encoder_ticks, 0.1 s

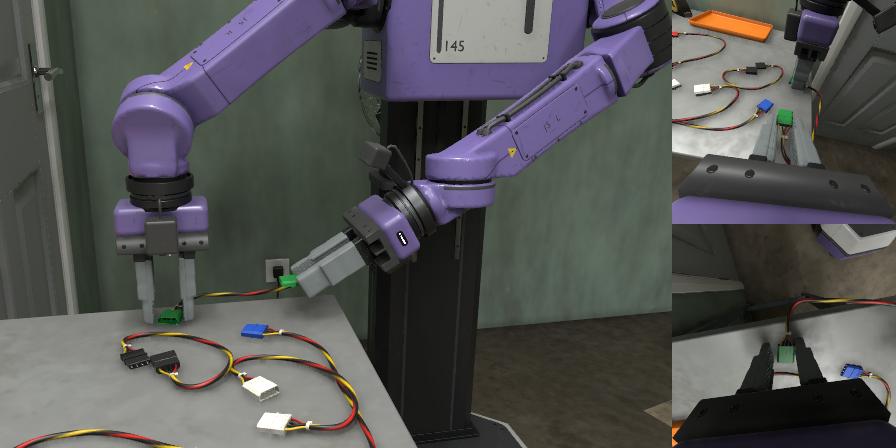R joints 103 -7 -52 98 -117 62 80, 417 -499 814, 0 0 -100, 0 100 0, 32. L joints 79 -22 58 53 2 -12 97, 435 -343 846, 4 -87 -50, -100 -5 0, 22. Torso joints 757. Camera 1122 -460 1115, -94 20 -28, 21 98 1
3218,1965,1453,3165,720,2754,2961,32,2943,1800,2703,2647,2068,1911,3155,22,757

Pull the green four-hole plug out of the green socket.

3218,1965,1454,3165,722,2753,2959,38,2944,1800,2703,2647,2068,1911,3155,0,757
